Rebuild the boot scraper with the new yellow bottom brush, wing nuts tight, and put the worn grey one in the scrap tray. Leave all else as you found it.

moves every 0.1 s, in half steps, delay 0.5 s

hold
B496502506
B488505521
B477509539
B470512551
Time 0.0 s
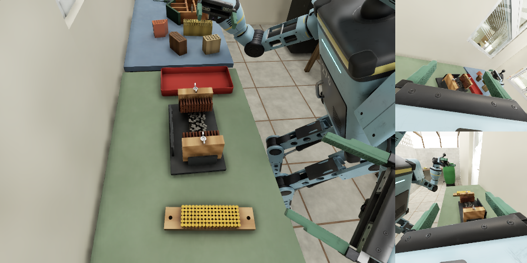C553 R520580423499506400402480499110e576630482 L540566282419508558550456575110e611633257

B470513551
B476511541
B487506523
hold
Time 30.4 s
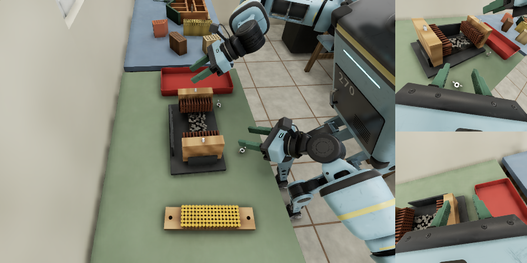C553 R500612393421561491489500599053e560581474 L541625343431551552559497581052e606604241

R503504480 L434494482496466495500e454488543
R502508485 L430498483496466495500e457492544
R500512492 L428500482496466493500
R499510498 L430500483498466494500
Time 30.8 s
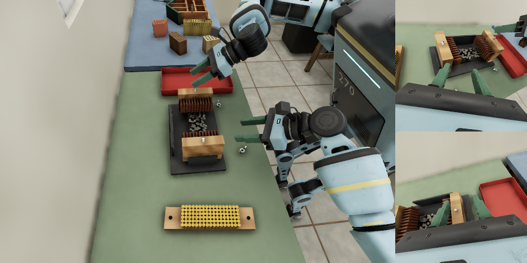C553 R501612387421561491489500599053e558581469 L534616340423556532536497593052e595602248

R500508500 L442500486499472496500
R502506499 L457500488497480497500
L477500492498488499500
hold
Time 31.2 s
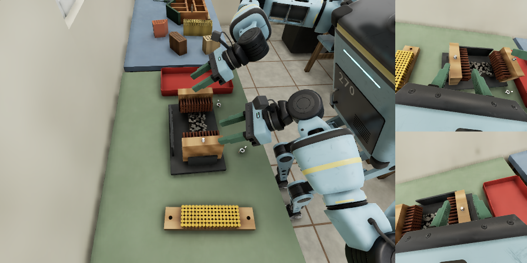C553 R501613383421561491489500599053e556582465 L519616336420560510510498599052e585601258

hold
hold
hold
hold
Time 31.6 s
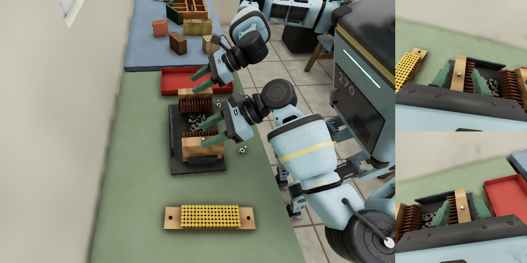C553 R501615383421561491489500599053e556583465 L507616333422563494492500600052e578600267

hold
R500516500500498500500 L500514500
R501530498499496498497 L500530500
R501536498 L498536499
R500532500e502512499 L498530499
R500520500e500504500 L500518500
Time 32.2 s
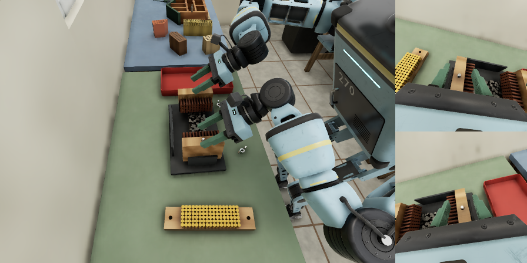C553 R501615383421561491489500599053e556583465 L507616333422562493491500600052e578599268

hold
hold
R500498500500500500469 L500498500502500499467
hold
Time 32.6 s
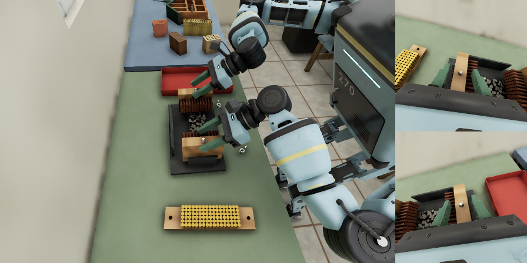C553 R502621383422562490487500599050e556586465 L507622333422562493491500600052e579602267

hold
hold
hold
hold
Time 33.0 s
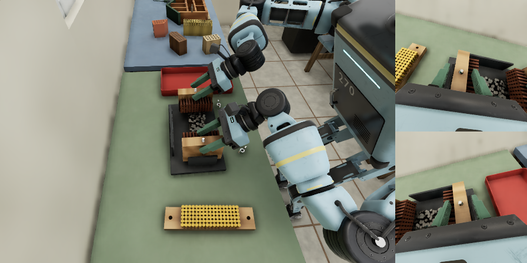C553 R502622383422561490487500599050e556586465 L507623333422562493491500600052e579603267

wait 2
R500482500 L500482500
R500460500 L500460500
R500432500 L501432502e488460501
R502418499 L502416501
R502410499498500501500 L502408501
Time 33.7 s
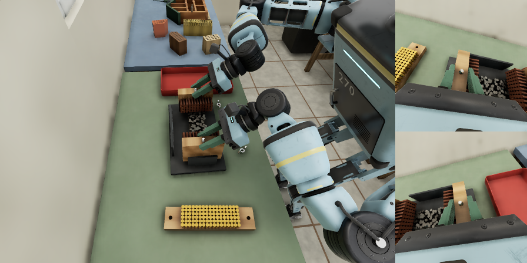C553 R502622383422562490487500599030e556586465 L507623333422563493491499600029e579603267

R502418499e500458500 L502416499
R500432500e501458496 L500432500
R498450499 L498450501
R483468499 L482468497
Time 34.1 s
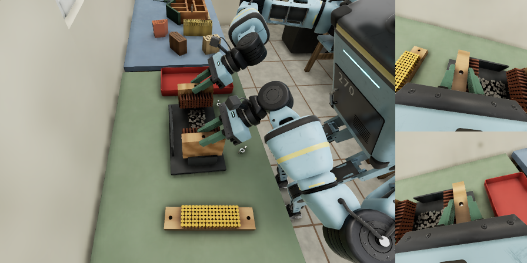C553 R501615383422562490487500599030e556582465 L507616333423563493491499600029e578599267

R462482499 L461480495
R430488496 L431488491
R405494495 L405494489
R394500494 L394498486
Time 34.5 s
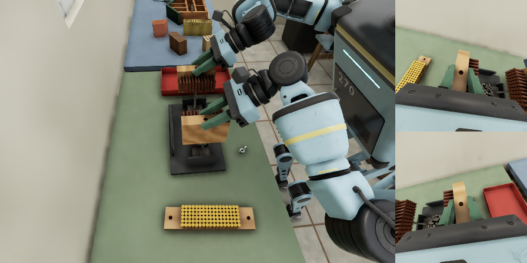C553 R501597383422562490487501599030e556573465 L507598333423563493491500600029e575590269

R391502493 L392498486
R391504493 L393502484
R398514495e486502437 L397512485
R422546496 L419544488
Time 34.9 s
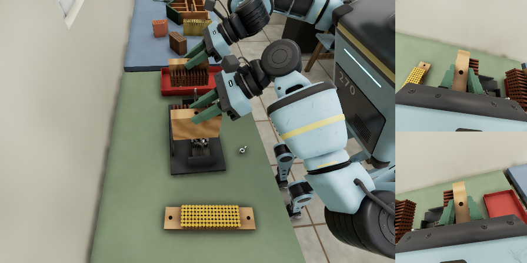C553 R493592382422562490487500599030e555571462 L498593332423563493491499600029e573587272

R447578497 L446578493
R475598499 L474598497
R494606500500502500500 L494606500
R502604499 L502604499
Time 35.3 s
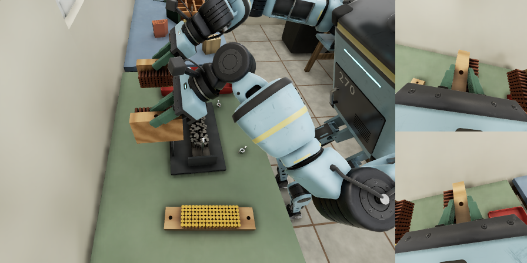C553 R469593380422562490487500599030e552573451 L475594329423563493491499600029e569584281

R502592499 L502592499
R502568499 L500568500
R502540499 L500540500
R502516499 L502516499
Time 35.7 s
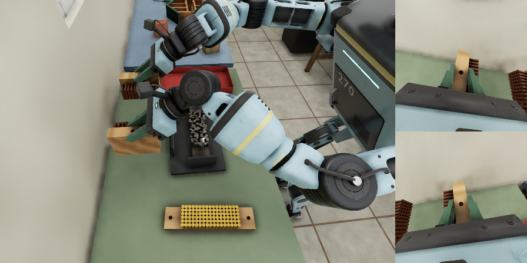C553 R456608380422561490487500599030e551579443 L462608328422563493491499600029e567589288

hold
hold
L501500502
hold
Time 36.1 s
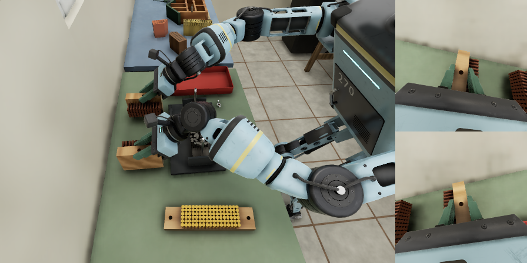C553 R456628380422562490488501599030e551590442 L462628328422563493491499600029e569599289

hold
L500500500
L500502500
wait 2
R500498500500500500500
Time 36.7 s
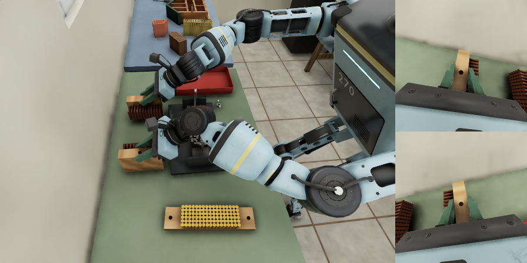C553 R456629379422561490488501599030e552591442 L462631328422563493491499600029e569600289

hold
hold
hold
R500500500500500500521 L500502500500500500521
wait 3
R500494500500498500500 L500498500
R502478499501494498500 L500488500
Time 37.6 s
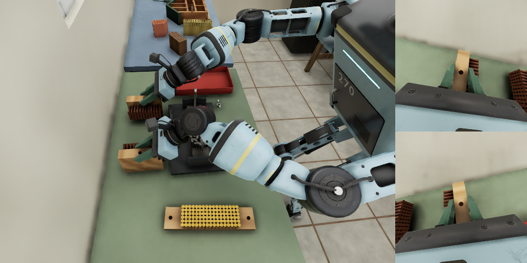C553 R456629379422561490488500599030e552591442 L462631328422563493491499600029e569601289

R502460499505488494500 L502476499501502498500
R503446497508476493500 L506466498500502494500
R506440492510468491500 L516464489501502489504
R516446489510466491500 L531476476500502485500
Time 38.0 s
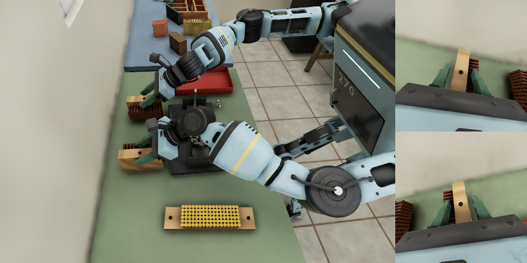C553 R456629379422561490488500599051e552591442 L462631328422563493491499600050e569601289

R526456484512464490503 L545488462500502485507
R532472480512464490500 L550496456500502485500
R536484479512464490504 L550502456500502487504
R541492477512466490500 L550504458500502487500
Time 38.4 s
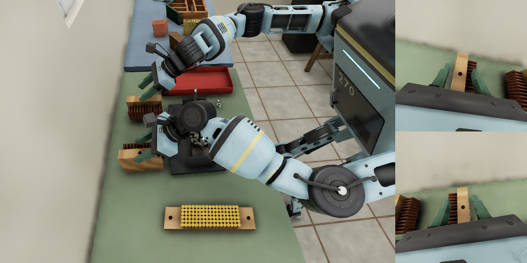C553 R457620379426565483475496597051e551586444 L463626327424565494492499600050e569598288

R547496476512466490503 L550504458500502487504
R553500474512464490500 L550502458500502487500
R553502474510464491504 L550504458500502487504
R555502473510464491500 L550504458500502487500
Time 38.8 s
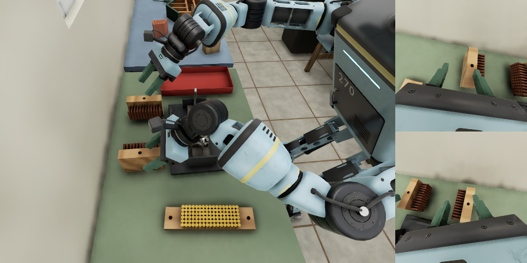C553 R463612375436571471450491586058e551580447 L472623319431573495493500600062e571596279

R555502473512466490504 L550502458500502487504
R555502473512466490500 L550502458501502489500
R555502473512464490503 L552502457501502489503
R555502473512464490500 L552504457500502487500
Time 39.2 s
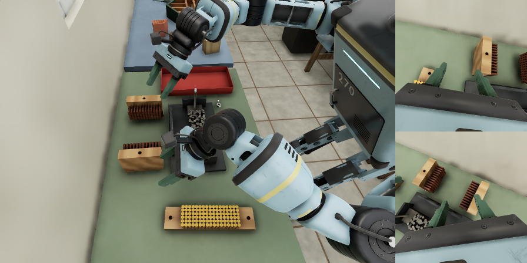C553 R473611370450578463429488569065e551579448 L483624310438578497495500600070e577597268

R555502475512466490504 L550502458500502487505
R552502478512466490500 L550504458500502487500
R548504479512466490504 L549510461502502485503
R544508481512466490500 L546518464501502481500
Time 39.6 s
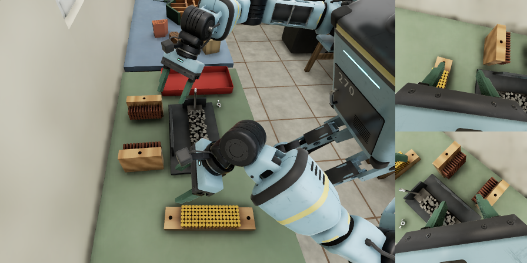C553 R485612365466585459413488547072e551578448 L495624301444583498497500600077e584597258

R539520484512466490500 L537526470501504481500
R536538487510468491500 L524536482501504481500
R530554489510472491500 L510540493501504481500
R515554495508478493500 L504532501500502485500
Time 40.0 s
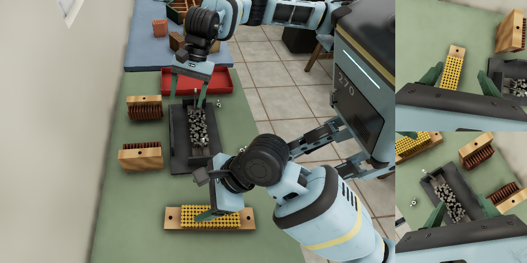C553 R497612360483590460403491522080e551577444 L506625292452588499498500600085e592596249

R504544501505484494500 L502520501500500492500
R502524501501492498500
hold
hold
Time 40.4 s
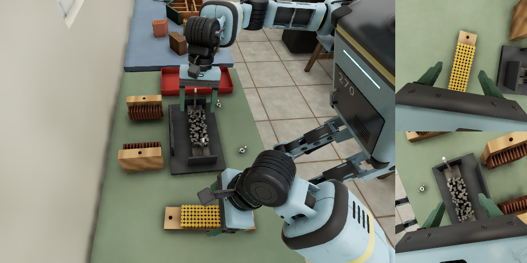C553 R506620356499594466400497494080e550579437 L513632286466594501501499600085e595597246

hold
hold
hold
hold
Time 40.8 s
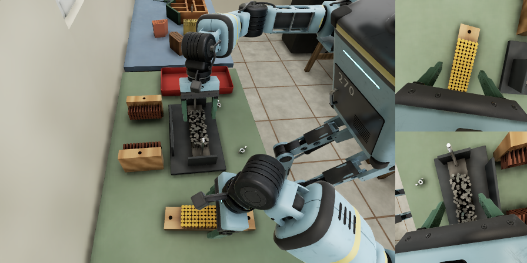C553 R507626356504595469401500487080e550582435 L513635286470595501501500600085e595598247

R496520501500502500500 L501516502499500498495
R496544501501504502500 L500536506
R497568503 L500552506
R497576503501502502495 L501556502500500500494
R498564501 L500546500e508512498
R500540500e502514499 L500530500
R500518500e499502498 L500514500
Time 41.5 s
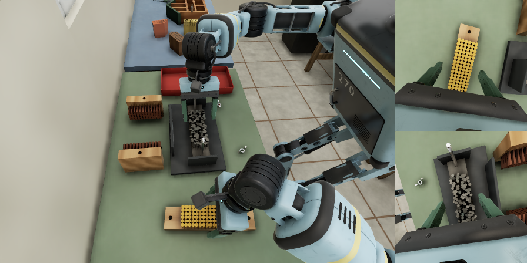C553 R507627356504595468401500488080e551583436 L513636287470595501501500600084e594598247

hold
R500500500
R500500500500500500472 L500500500500500500472
hold
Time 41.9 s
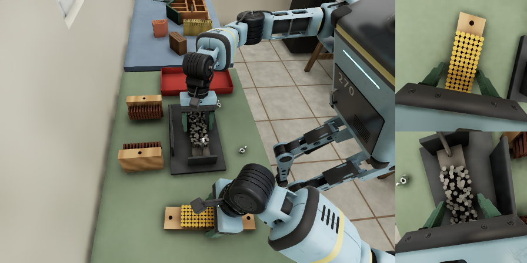C553 R506642357502595469401499489075e551590436 L513647288471596501501500600074e595602248

hold
hold
hold
hold
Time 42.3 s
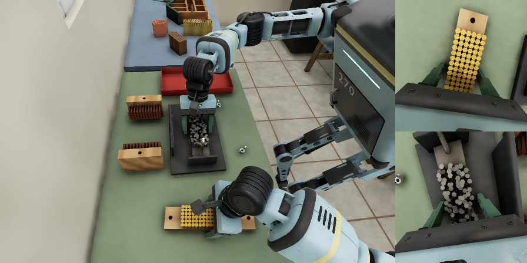C553 R506644357502595469401499489075e551590436 L513649288471596501501500600074e596603248

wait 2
R500476500 L500484500
R500450500 L500466500500502500500
R500422500 L500442500501504502500
R500406500 L502426499500508500500
R502398499 L501416502502514499500
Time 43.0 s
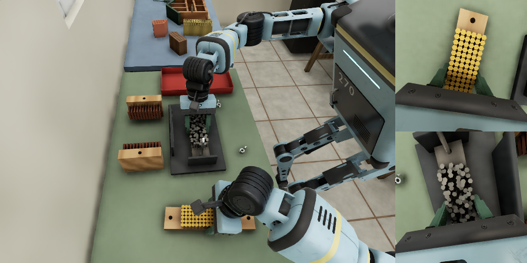C553 R506644357502595469401499489056e551591436 L513649288471596501501500600055e596603248

R501400498 L499414504502518499500
R502418499 L501416512500520500500
R501440504 L502422520500522500500
R501462516499504498500 L500440529500522500500
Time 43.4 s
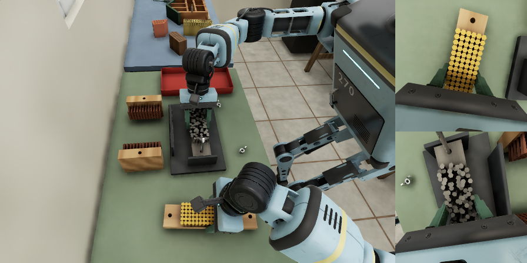C553 R506635357502595469401499489056e551586436 L513642288470596501503500600055e595600248

R499476532499510498500 L500460535500522500500
R497490547500522500500 L502476541500526500500
R498494555500532500500 L502482543500528500500
R499498567500538500500 L502486548500528500500
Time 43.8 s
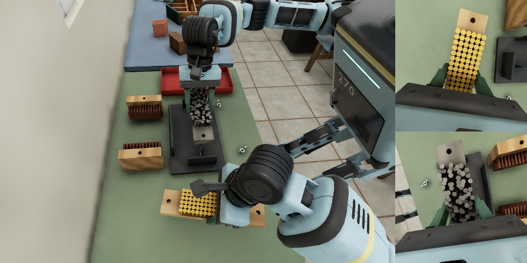C553 R506614357502595469401498489056e551575435 L513624289471596505515499599055e593593248

R500498577500538500500 L503492553500530500500
R500498584500536500500 L504496555500530500500
R498498586500538500500 L503498560500530500500
R498500586500538500500 L502498562500528500500
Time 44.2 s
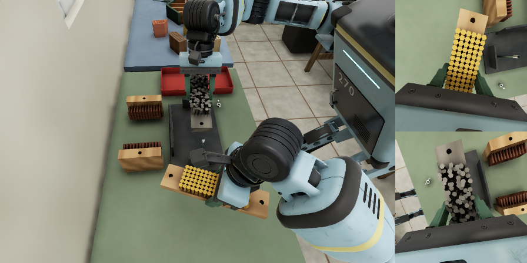C553 R506609363500595469400499498056e551573441 L513614296473596511533499594055e589589250

R499500588500538500500e529494571 L503500560502528501500
R499498588500538500500 L503500560502530501500
R501496587500536500500 L504498562500530500500
R501500587500536500500 L504498562500530500500
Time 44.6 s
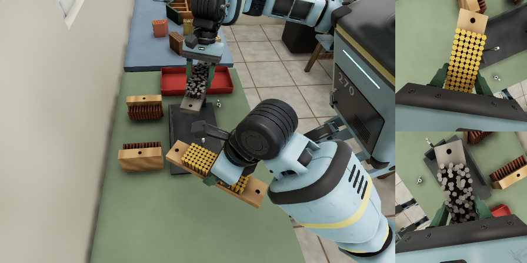C553 R505609379491595470403499526056e554573457 L514613307476596517553499585055e585589255

R498502586500538500500 L504498562500530500500
R499506580500538500500 L503498560500528500500
R500512571500538500500 L503498560500528500500
R501522558500538500500 L505500559500530500500
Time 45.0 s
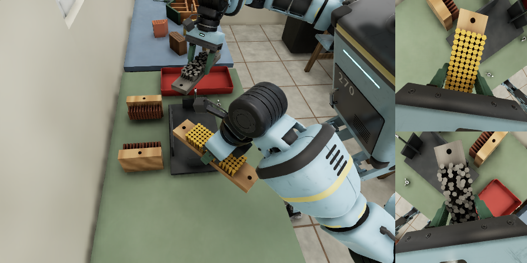C553 R505609398482595474415499553056e560573473 L514613320479595523571498571055e580589261

R499532544500536500500 L505500559500530500500
R499544532500536500500 L503498560501528502500
R500554521500538500500e507512508 L503498560501530502500
R501562510502538499500e500512500 L505498559500530500500
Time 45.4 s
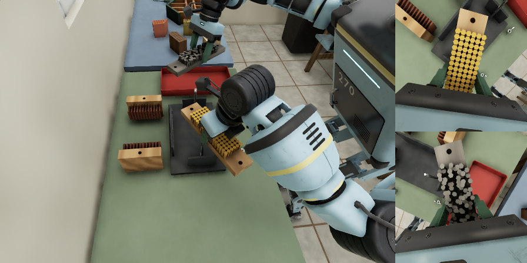C553 R505609416476595479433499575056e567574485 L515612334485595526585498553055e575588269

R499564504500538500500 L504498557500528500500
R499558502500532500500 L503498547502522499500
R501548502500526500500 L504500534502518499500
R500524500501514502500 L501498518
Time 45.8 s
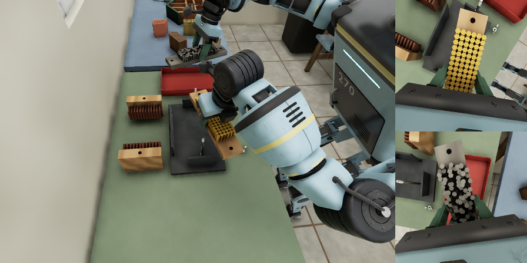C553 R504616427471595486457500590056e572577491 L516612347491595529594499533055e570588278

hold
R502498499500500500500
hold
hold
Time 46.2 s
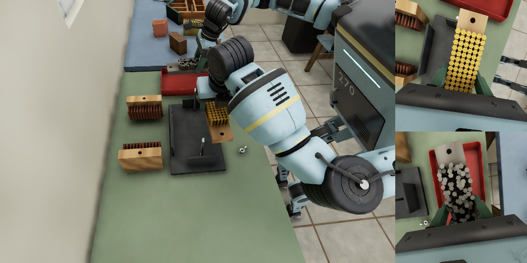C553 R504630428469595495483500599056e571580490 L517612359497595531599498513055e567586288

hold
hold
hold
R500508500 L487500500
R501520502 L472500498498502501500
